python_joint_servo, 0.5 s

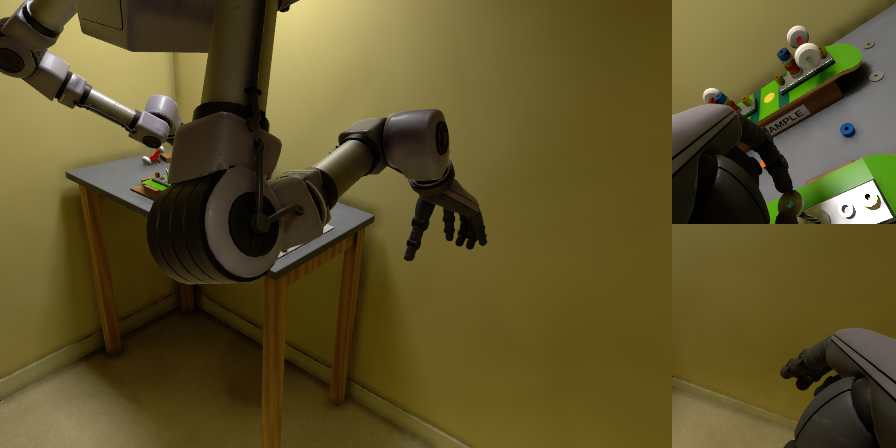R joints -36 30 139 9 -65 24, 306 -329 1006, 0 0 -100, 100 0 0, 96, tips 15 -12 123, 26 105 124, 5 106 125, -16 106 122, -40 102 103. L joints -47 39 109 -12 -36 70, 241 466 878, 0 0 -100, -89 -45 0, 7, tips 15 -29 108, 22 -58 110, 5 -45 64, -12 -42 57, -28 -39 52. Torso joints 764. Base. Camera -270 -727 1348, 60 68 -43, 77 -63 8
right.servo_j([-0.622, 0.517, 2.429, 0.164, -1.128, 0.426])
right.gripper.move(0.096)
right.move_thumb(0.015, -0.012, 0.123)
right.move_index(0.026, 0.105, 0.124)
right.move_middle(0.005, 0.106, 0.125)
right.move_ring(-0.016, 0.106, 0.122)
right.move_little(-0.040, 0.102, 0.103)
left.servo_j([-0.827, 0.672, 1.903, -0.208, -0.630, 1.215])
left.gripper.move(0.007)
left.move_thumb(0.015, -0.029, 0.108)
left.move_index(0.022, -0.058, 0.110)
left.move_middle(0.005, -0.045, 0.064)
left.move_ring(-0.012, -0.042, 0.057)
left.move_little(-0.028, -0.039, 0.052)
torso.move(0.764)
base.move(0.000, 0.000, 0.000)

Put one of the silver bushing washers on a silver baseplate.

right.servo_j([-0.623, 0.521, 2.429, 0.164, -1.127, 0.430])
left.servo_j([-0.802, 0.638, 1.873, -0.203, -0.615, 1.177])
left.gripper.move(0.000)
left.move_thumb(0.016, -0.034, 0.106)
left.move_index(0.022, -0.053, 0.108)
left.move_ring(-0.011, -0.041, 0.058)
left.move_little(-0.027, -0.039, 0.053)
